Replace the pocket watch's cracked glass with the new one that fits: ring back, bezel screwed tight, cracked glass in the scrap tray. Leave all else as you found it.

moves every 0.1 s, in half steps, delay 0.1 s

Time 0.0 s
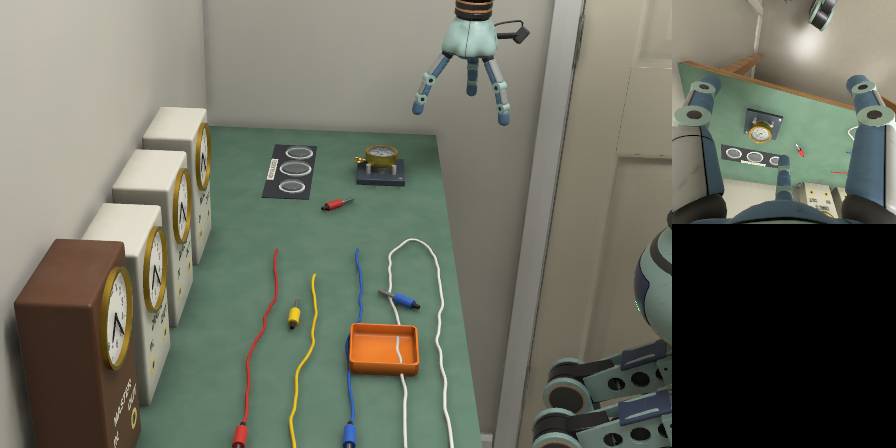C527 R558629618500600500472500404142t500418647i571541647m429541647e638537603

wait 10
B505502500
B516507500
B528511500
B532512500
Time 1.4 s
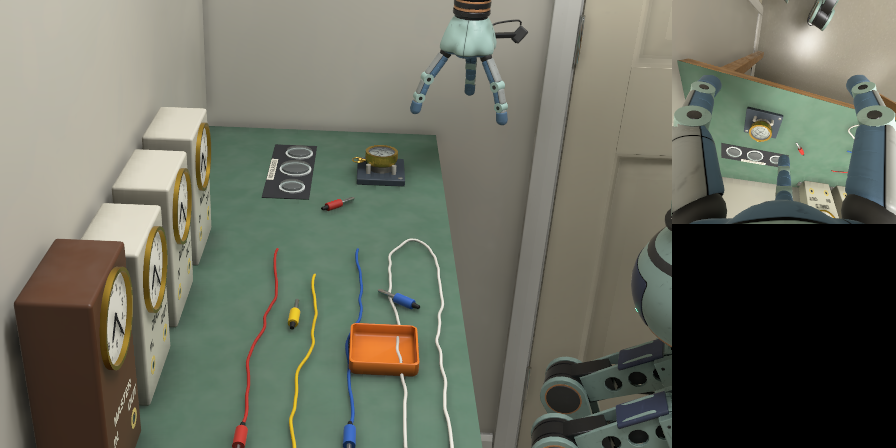C527 R556628617499600500472500404142t500418647i571541647m429541647e635537603

B525509500
hold
hold
hold
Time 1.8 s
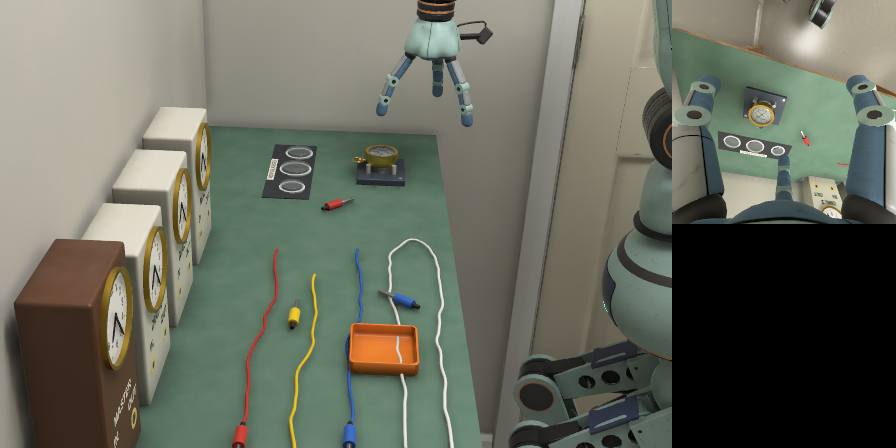C527 R543629617500600500472500404142t500418647i571541647m429541647e624537602

hold
hold
hold
hold
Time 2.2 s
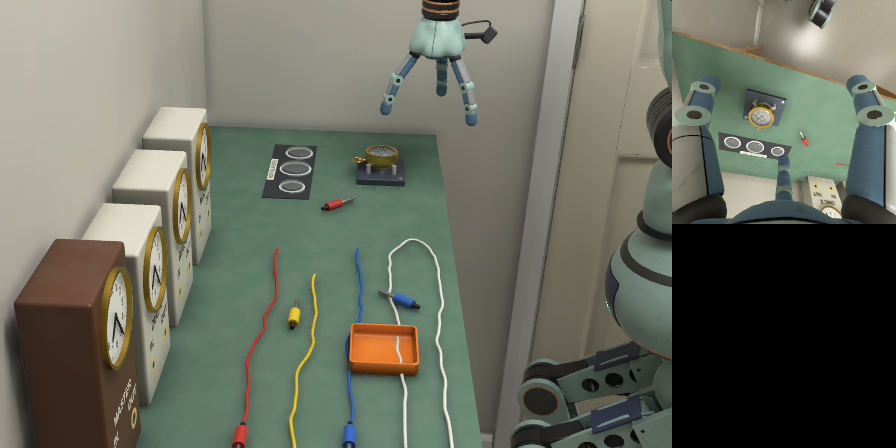C527 R545629617500600500472500404142t500418647i571541647m429541647e625537602

hold
R496500502500524500500t500502500i498499500m502499500
R494500502500550500500t500512500i490494500m510494500
R492502506500570500500i490494500m510494500
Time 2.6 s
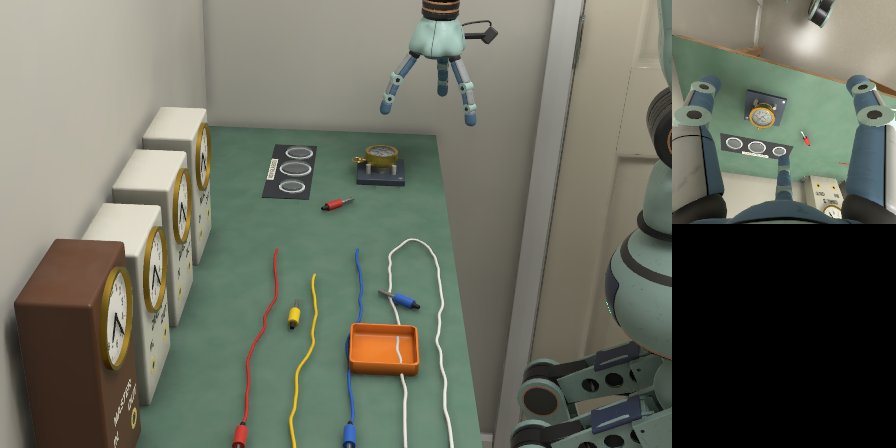C527 R544629617500600500460500408142t500419647i570540647m430540647e624537603

R490502507500582500500t500510500i491495500m509495500
R488502507500588500500t500507499i491495499m509495499
R484502509500592500500t500506500i491495500m509495500
R482504508500592500500t500505500i491495500m509495500
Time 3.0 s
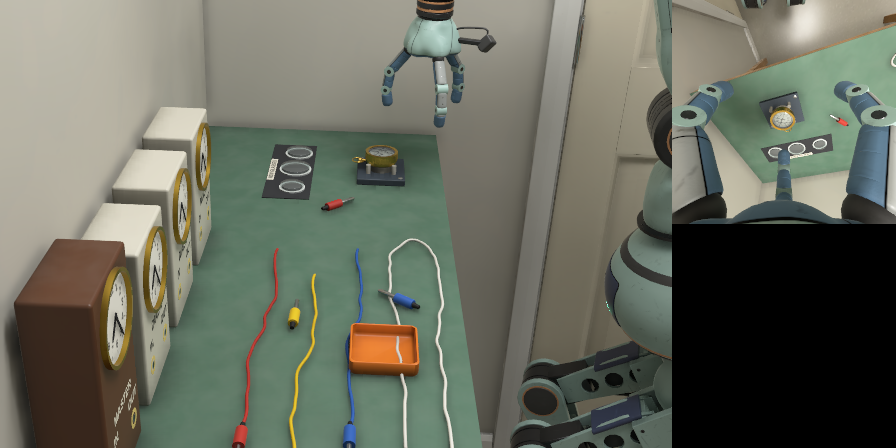C527 R542629618500600500414500449116t500433647i557533647m443533647e621538603

R480506509500592500500t500506500i490494500m510494500
R479506511500592500500t500507500i490494500m510494500
R478508514500592500500t500508500i490494500m510494500
R476508515501592502500t500508500i490494498m510494498
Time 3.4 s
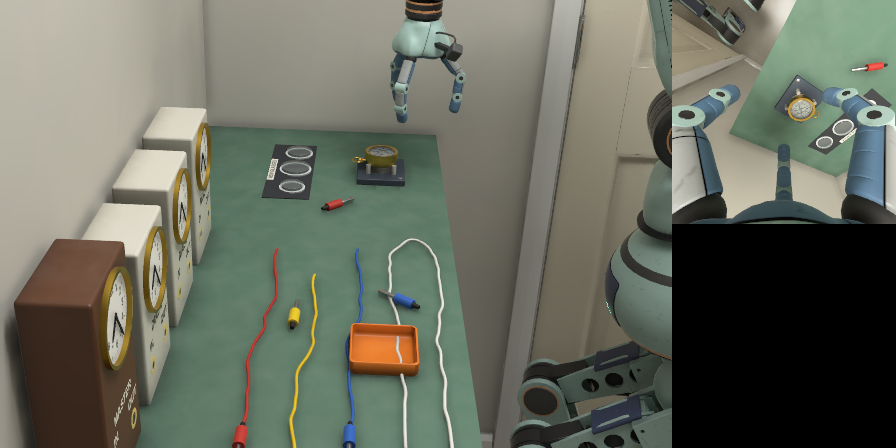C527 R538630620500600500400501509096t500439647i547527647m453527647e618539604

R474510515501590502500t500508500i494496498m506496498
R472514516500592500500t500508500i496498499m504498499
R473518514500590500500t500508500i497499498m503499498
R477518512500590500500t500505498i498499499m502499499
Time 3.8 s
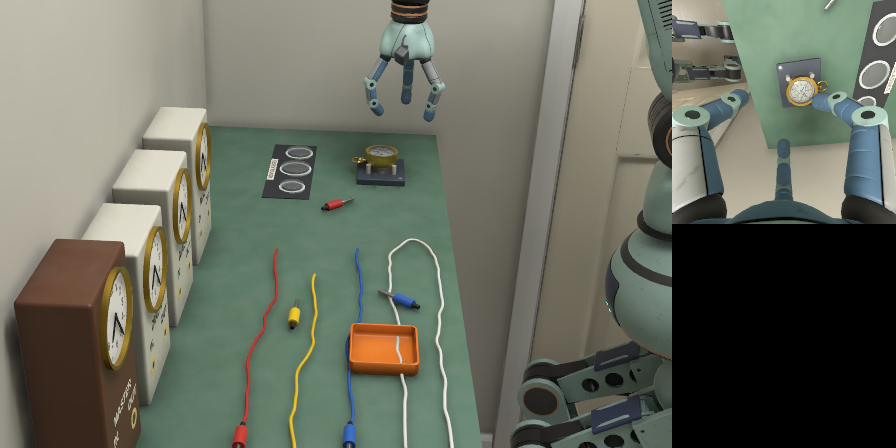C527 R531633624500600500436501577075t500450647i538522645m462522645e610542606

R481520510500592500500t500507499i488493496m512493496
R482522510501592502500t500504498i500500499m500500499
R486520508501590502500t500508500i493496498m507496498
R492518506500590500500t500502498i505503501m495503501
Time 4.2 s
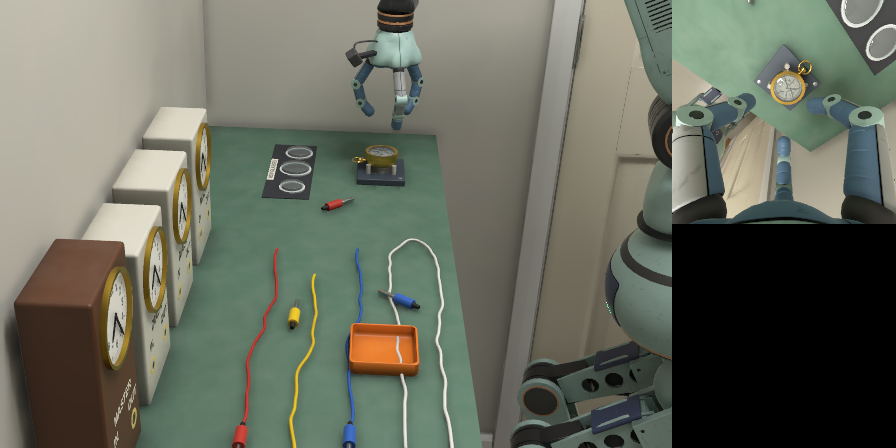C527 R527637626500600500500500600061t500457645i532518643m468518643e605544607

R494518502500592500500
R496518502500592500500
R496516502500592500500
R498512501500592500500
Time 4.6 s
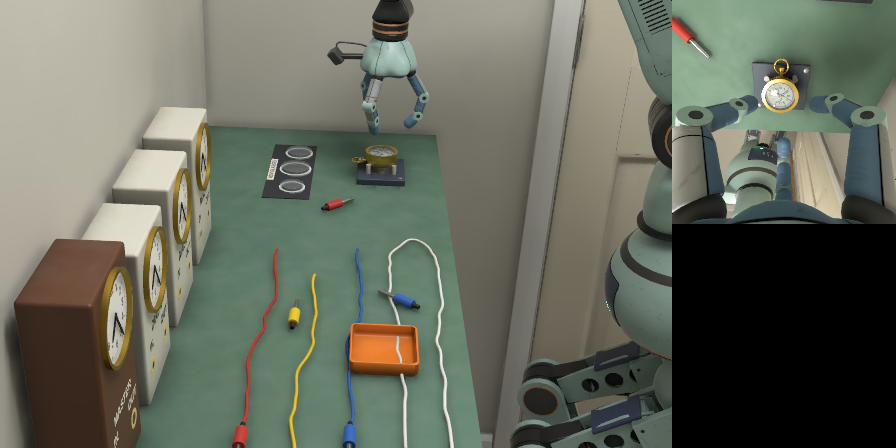C527 R526641627500600499564500577065t500459644i535520643m465520643e603545608

R500510500502588499500
R500506500502576499500
R500502500501558502500
R500502500501532502500
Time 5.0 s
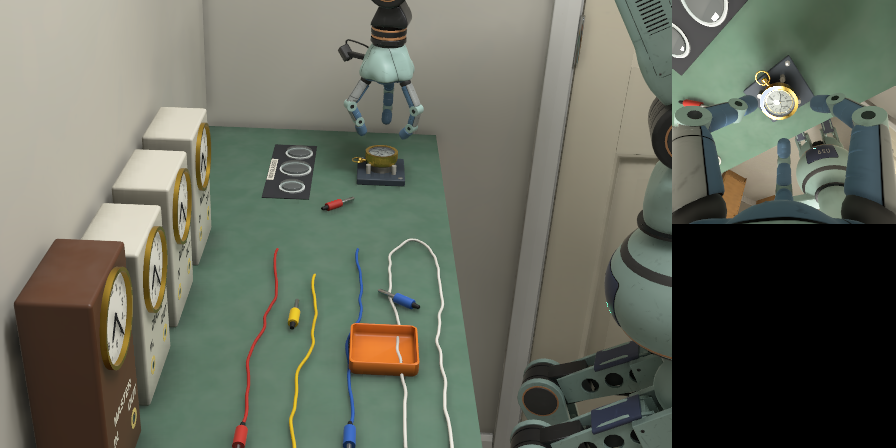C527 R525643627500600500597500526066t500459643i536521644m464521644e602545608

R500502500500510500500
hold
hold
hold
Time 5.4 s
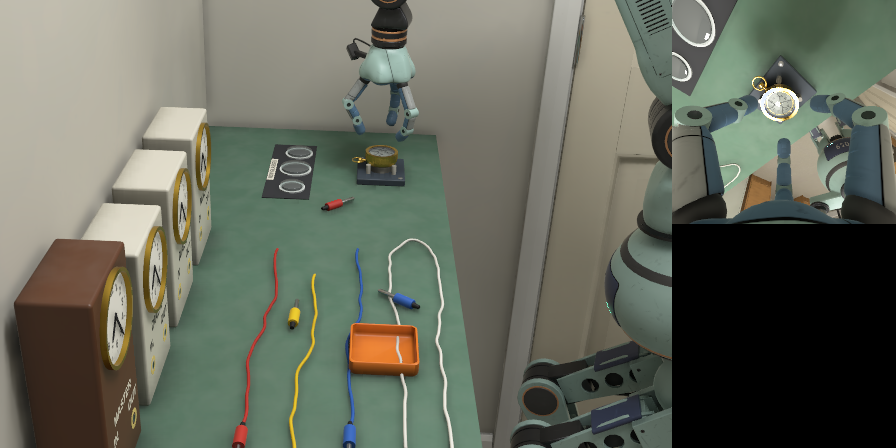C527 R525644627500600500599500517066t500459643i536521644m464521644e602545608

R497508493500506500500
R495522487500514500500
R496542491500516500500
R498556496500514500500
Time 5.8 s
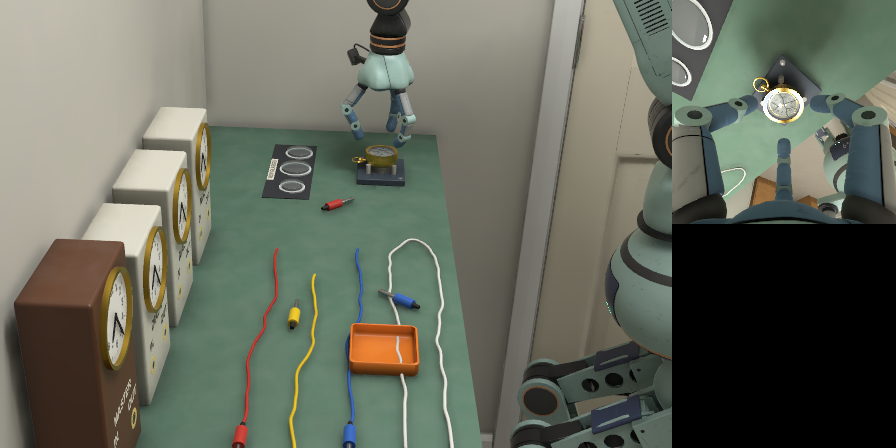C527 R525648625500600500600500508066t500459643i536521644m464521644e600547608

R500544500500508500500
R500524500
R500508500
hold
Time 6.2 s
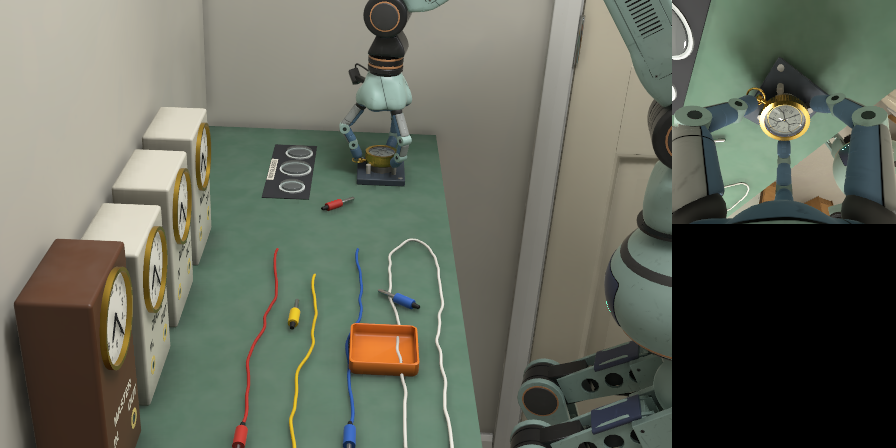C527 R524655625500600500600500505066t500459643i536521644m464521644e597548609

hold
R500502500500494500500t500506496i491494489m509495489
R500502500500488500500t500510490
R500502500500484500500t500510494i498499500m502499500
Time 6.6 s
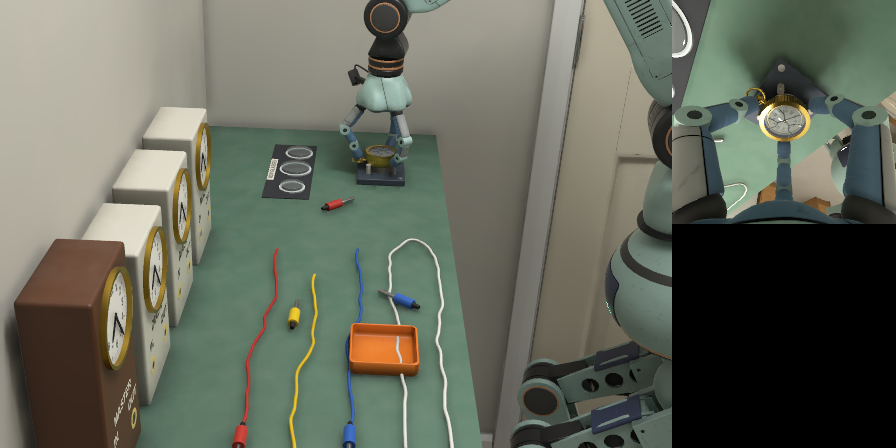C527 R525655625500600500600500509054t500464640i530517637m470517637e597548609

R500500500500482500500t500505499i496498502m504498502
R500498500500476500500t500505501i489494500m511494500
R502500499500464500500t500508499i485491495m517491494
R502500499500436500500
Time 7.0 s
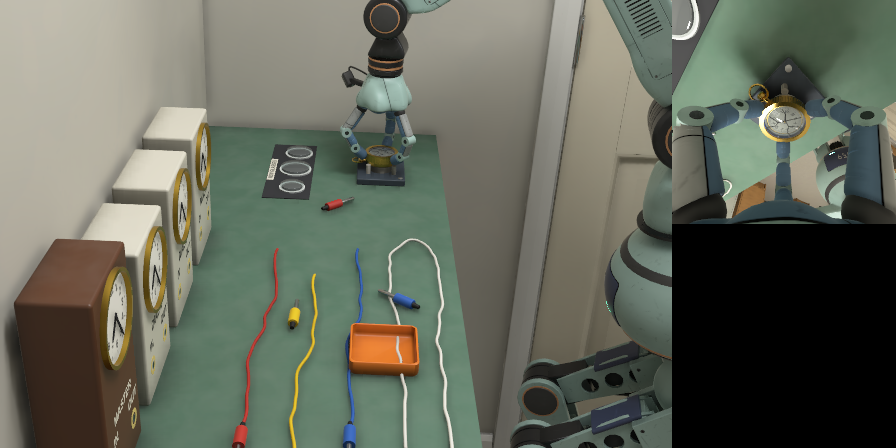C527 R525655625500600500596500528051t500467639i529517640m470515639e597548609

R500500500500410500500t500509495i487492492m517494491
R500500500500398500500i487492493
R500500500500396500500t500509495
R498500501500398500500i486493494
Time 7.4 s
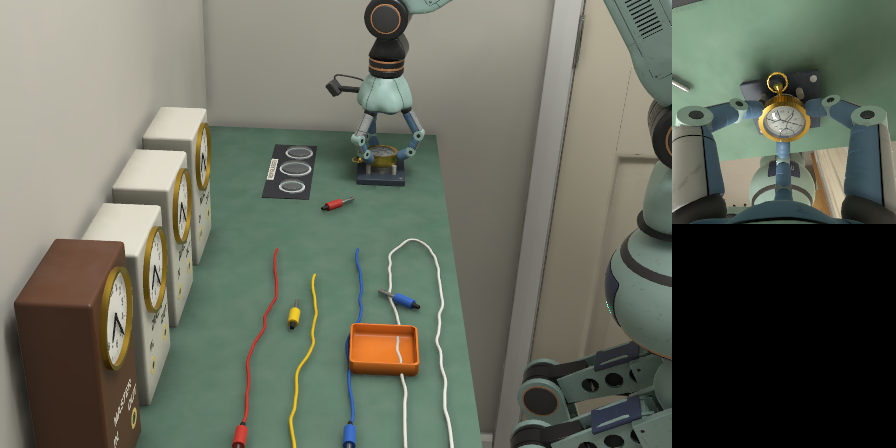C527 R525656625500600500553500585050t500467638i530516639m471516638e597548609

R498498501500396500500
R498498501500396500500
R498498501500398500500
R498498501500396500500
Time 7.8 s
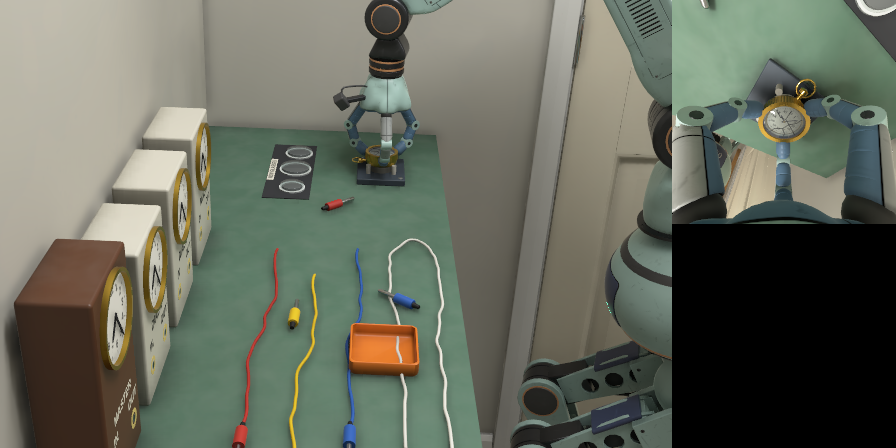C527 R525656625500600500477500597050t500467638i529516638m471516638e597548609

R498498501500398500500
R498498501500398500500
R498498501500396500500
R498498501500396500500t500509497i486495494
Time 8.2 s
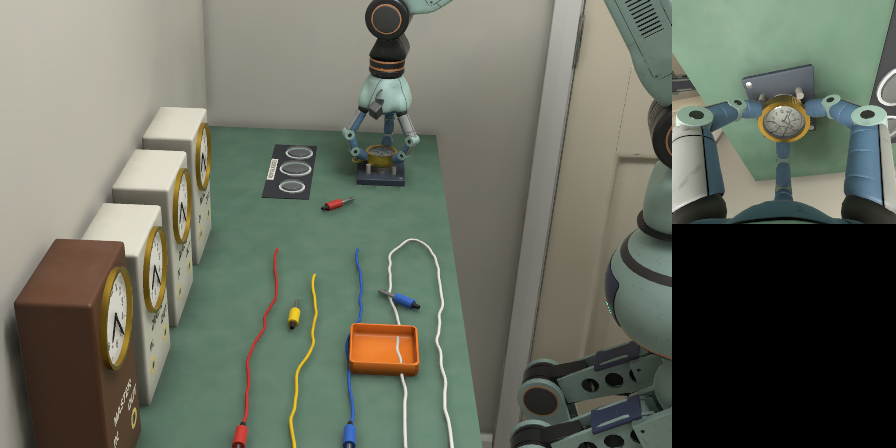C527 R525656625500600500415500553050t500467638i530516638m471516638e598548609

R497498499500398500500
R499498498502398499500
R500498500502398499500
R500498500500396500500
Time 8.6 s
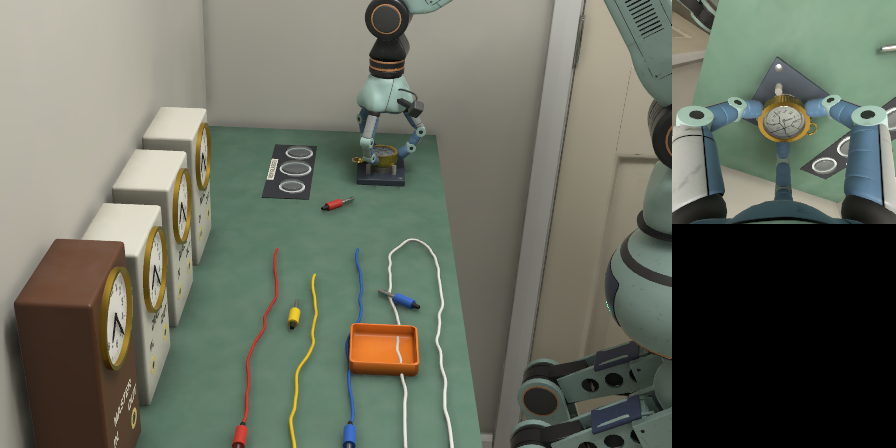C527 R525656625500600500402500478050t500467638i529516638m471516638e597548609

R500498500500396500500
R499498498500398500500
R499498498500398500500
R500498500500398500500
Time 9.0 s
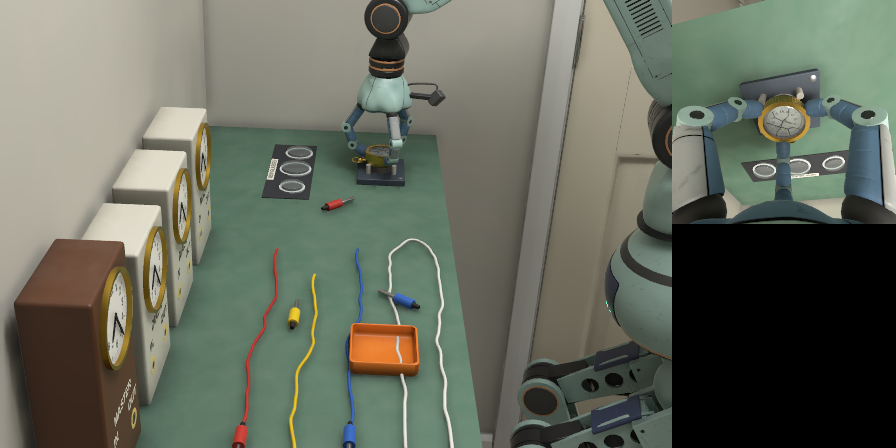C527 R525656625500600500447500415050t500467638i530516638m471516638e597548609

R500498500502398499500t500508497i486495495m517494491
R500498500500398500500
R500498500500398500500
R500498500500396500500
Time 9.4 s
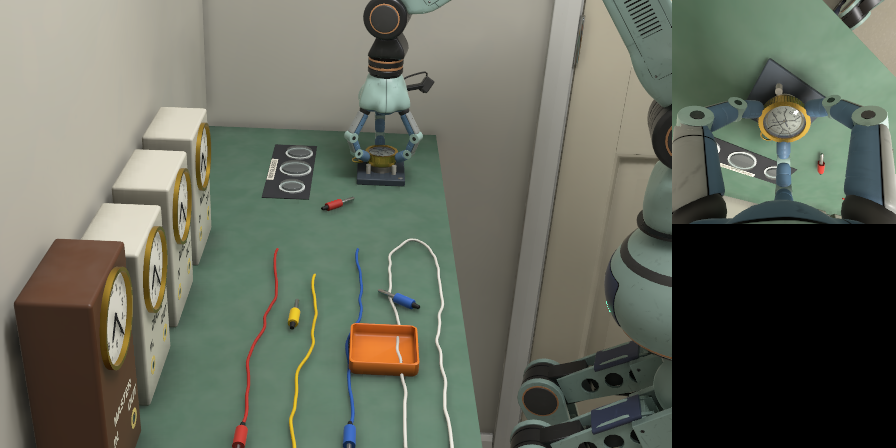C527 R525656625500600500521500402051t500467638i530516638m471516637e597548609

R500498500500396500500
R500498500500398500500
R500498500499406503500
R500498500498440501500
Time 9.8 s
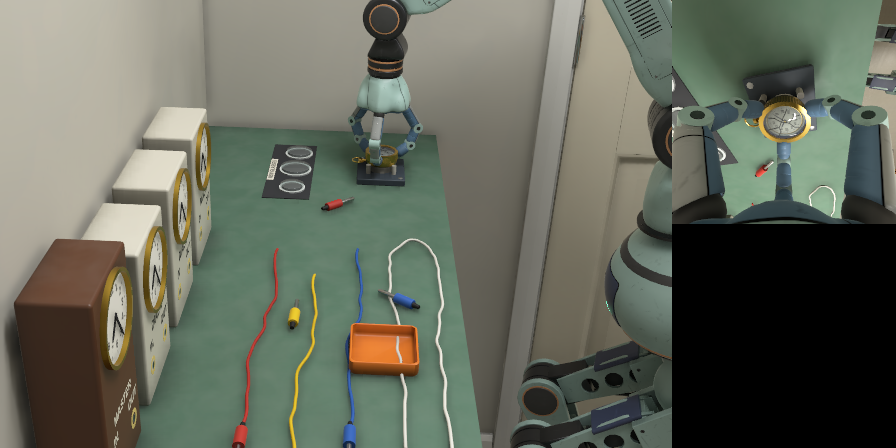C527 R524656625500600500583500444050t500467638i530517638m471516637e597548609

hold
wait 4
R503496501
hold
hold
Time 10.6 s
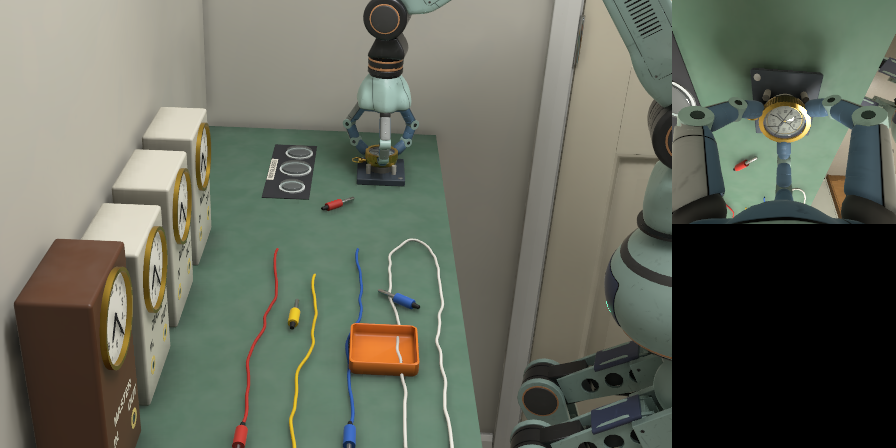C527 R525656625500600500588500452051t500467638i530516638m471516637e597548609

R501496502500504500500t500506499i489497497m513494494
R501496502500508500500t500502499i496499499m505498498
R500494500500512500500t500499501i501500501m499500501
R500494500498518501500t500496504i503501504m498501504
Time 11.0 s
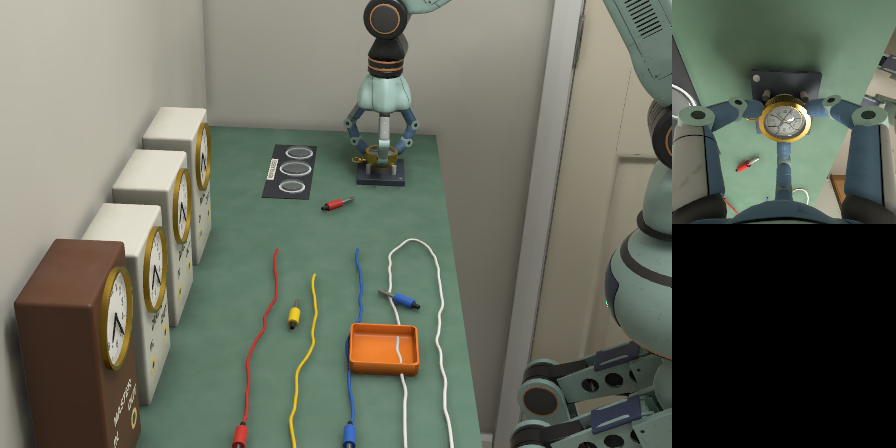C527 R525655625500600501585500447053t500466639i531517639m470517638e597548609

R502496499498526501500t500496505i503502506m497502506
R503498501500538500500
R500500500500564500500t500498502i500501501
R500500500500588500500t500498500i501501499m499501500
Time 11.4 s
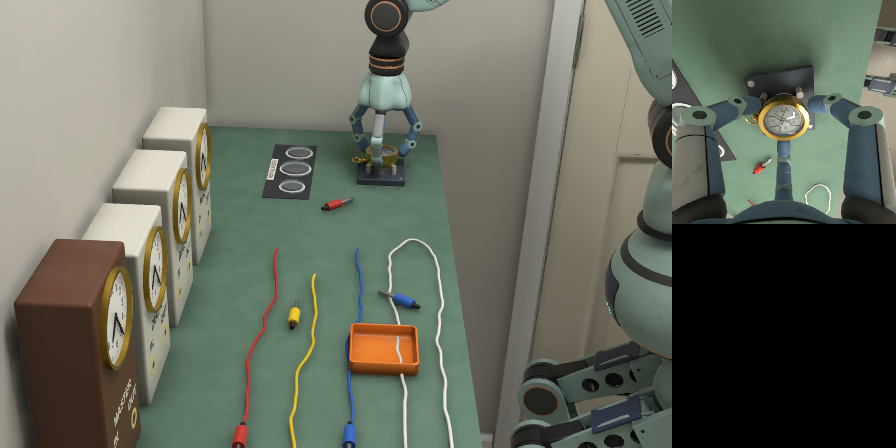C527 R525655625500600500564500423060t500462644i534519645m467519644e598548609

R500500500500600500500t500498500m498501500
R500500500500602500500t500497500i502501500
R500502500500602500500m498501500
R500502500500602500500i501501500
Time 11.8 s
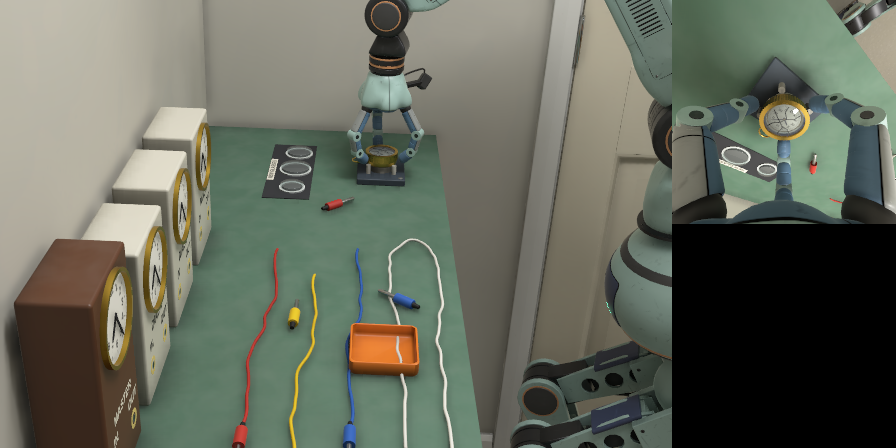C527 R525655625500600500492500400064t500459644i535520644m465520644e598548609

R500500500500602500500
R500500500500602500500
R500500500500604500500
R500500500500604500500
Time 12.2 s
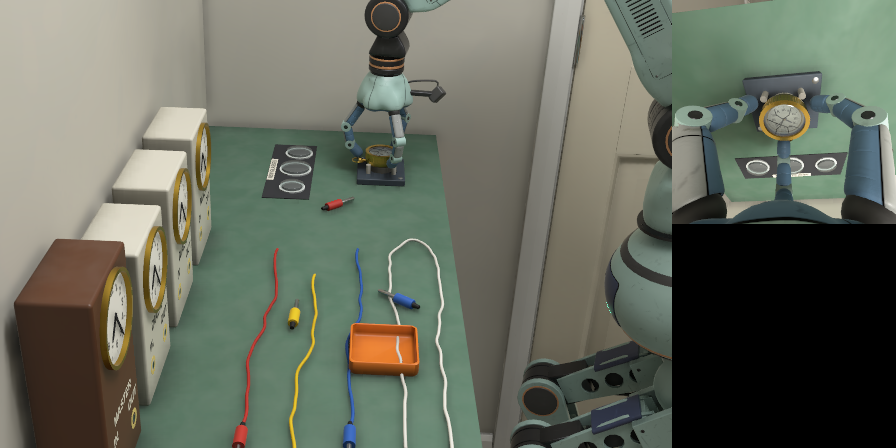C527 R525655625500600500424500435066t500459644i535520643m464520644e598548609

R500500500500602500500
R500500500500602500500
R500500500500604500500
R500500500500602500500
